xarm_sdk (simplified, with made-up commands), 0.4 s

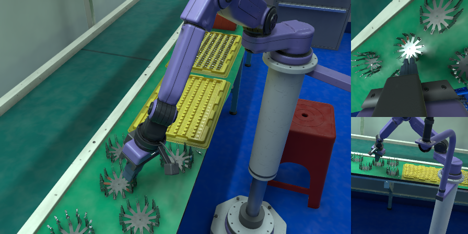R 603 -64 63, 25 -31 -92, -97 -15 -21, 4. Camera 904 396 673, -55 -55 -62, -71 71 0
arm.set_servo_cartesian([602.6, -63.9, 63.1, -167.1, -19.6, -85.6])
arm.set_gripper_position(34)

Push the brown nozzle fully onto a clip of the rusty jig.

arm.set_servo_cartesian([603.2, -64.4, 57.6, -167.1, -19.4, -86.9])
arm.set_gripper_position(0)
